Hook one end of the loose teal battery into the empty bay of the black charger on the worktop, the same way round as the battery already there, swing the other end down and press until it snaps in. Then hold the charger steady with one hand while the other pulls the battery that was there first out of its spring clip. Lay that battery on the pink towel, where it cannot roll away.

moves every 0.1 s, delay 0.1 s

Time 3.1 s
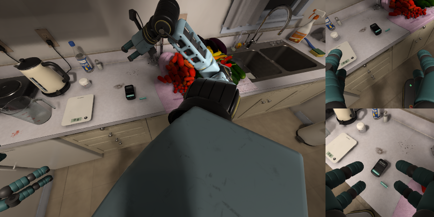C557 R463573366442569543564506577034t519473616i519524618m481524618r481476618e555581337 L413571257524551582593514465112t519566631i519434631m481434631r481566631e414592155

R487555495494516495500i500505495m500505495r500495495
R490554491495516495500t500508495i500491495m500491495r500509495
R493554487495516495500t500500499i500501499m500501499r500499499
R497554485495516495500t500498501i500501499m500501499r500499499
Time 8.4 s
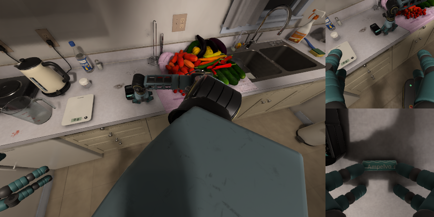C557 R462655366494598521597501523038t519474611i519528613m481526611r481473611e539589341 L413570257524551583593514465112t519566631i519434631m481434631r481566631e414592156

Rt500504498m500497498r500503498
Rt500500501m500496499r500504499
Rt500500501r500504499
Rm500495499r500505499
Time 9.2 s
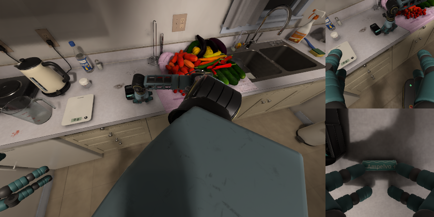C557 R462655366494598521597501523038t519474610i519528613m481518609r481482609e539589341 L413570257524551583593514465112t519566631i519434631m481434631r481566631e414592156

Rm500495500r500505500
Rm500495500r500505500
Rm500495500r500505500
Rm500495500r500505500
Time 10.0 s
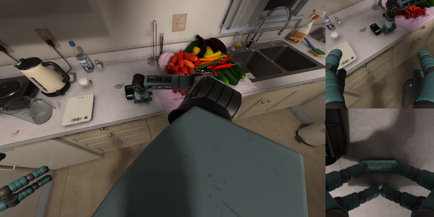C557 R462655366494598521597501523038t519474610i519528612m481507610r481493609e539589341 L413570257524551583593514465112t519566631i519434631m481434631r481566631e414592156

hold
R501503500
R501500500m500498498
R501494500
R501487500t500505498i500493498m500497498r500503498
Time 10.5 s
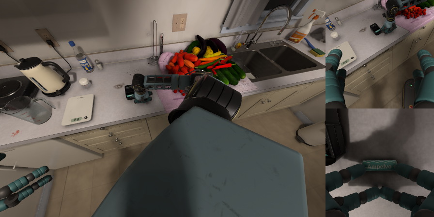C557 R462654366495598521597500523036t519475610i519527612m481506608r481493607e540588341 L413570257524551582593514465112t519566631i519434631m481434631r481566631e414592155

R498479499500500499500t500505497i500492497m500495497r500505497
R493473497500500497500t500505497i500491496m500494497r500506497
R483473496501501495500t500506497i500490495
R472476495502502492500i500489494m500493496r500507496
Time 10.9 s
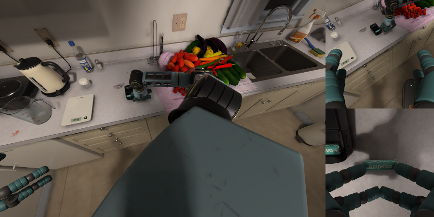C557 R460646365498598521597498523036t519475609i519527612m481506608r481494608e537587342 L413570257524551582593514465112t519566631i519434631m481434631r481566631e414592155

R463482494503502490500t500507497i500488494m500493495
R460488493503502489500i500487493m500492494r500508494
R463493493503502490500t500508496i500486493e445501497
R472497494502502492500e457495499
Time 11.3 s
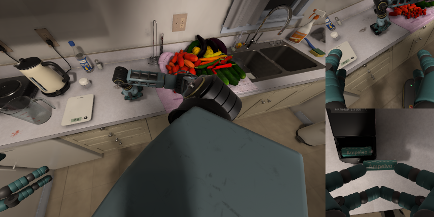C557 R448642363510597523597485520036t519475609i519527612m481505608r481495608e518591341 L414570257524551582593514465112t519566631i519434631m481434631r481566631e415591155

R483499496i500485492m500491493r500509493e473493500
Rt500509495i500484490m500490492r500510492
R499500499501500500500i500483490
Rt500510495m500489492r500511492
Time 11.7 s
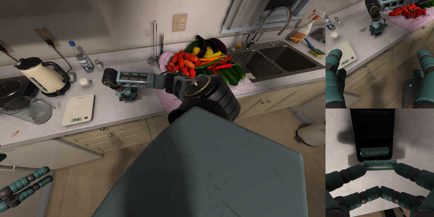C557 R443642363515596524596481518036t519475609i519527612m481505608r481495608e512590341 L414571257524551582593514465112t519566631i519434631m481434631r481566631e415592155

Ri500482489m500489491r500511491
hold
R500499501500500499500
R499499505500500498500
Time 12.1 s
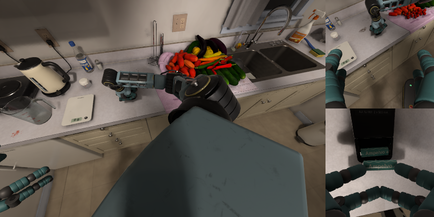C557 R443642363515596525596480518036t519475609i519527612m481505608r481495608e511590341 L414571257524551582593514465112t519566631i519434631m481434631r481566631e415592155

R498499510501501496500e487492503
R497500515502501494500e481488504
R496501516502502493500e479486503
R496502514502501494500e480489501
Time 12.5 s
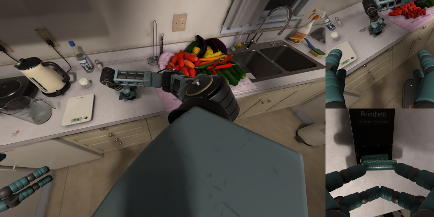C557 R442642367522594525595474517036t519475609i519527612m481505608r481495608e506586342 L414571257524551582593514465112t519566631i519434631m481434631r481566631e415592155

R497503509502501496500t500512493i500479486m500486488r500513488e484493499
R499505505t500514492i500476484m500485486r500515486e489497499
R500506502t500511494i500480488m500488490r500512490
R500506501500500501500t500510495i500482489m500489491r500511491
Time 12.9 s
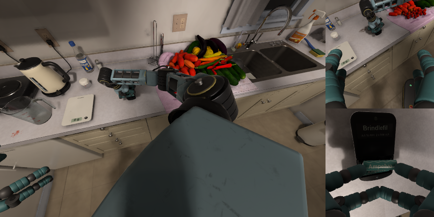C557 R441644370526593527594470516035t519475609i519527612m481505608r481495608e503585342 L414571257524551582593514465112t519566631i519434631m481434631r481566631e415592155

R500504500499499504500
R500503500498498508500
R501502500497497511500
R502501500497497513500
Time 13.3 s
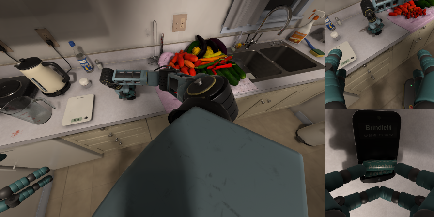C557 R441646370518595525596477518036t519475609i519527612m481505608r481495608e506585343 L414571257524551582593514465112t519566631i519434631m481434631r481566631e415592155

R502501500497497513500
R502501500497498513500
R502503500497498511500
R501503500498498508500
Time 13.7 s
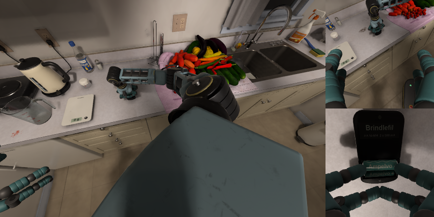C557 R441647370503597522597492521036t519475609i519527612m481505608r481495608e514585344 L414571257524551582593514465112t519566631i519434631m481434631r481566631e415592155

R501505501499499505500
R501506501499499503500
R500508502t500511494i500480486m500488489r500512489
R500511502499500501500t500513493i500477484m500485487r500515487
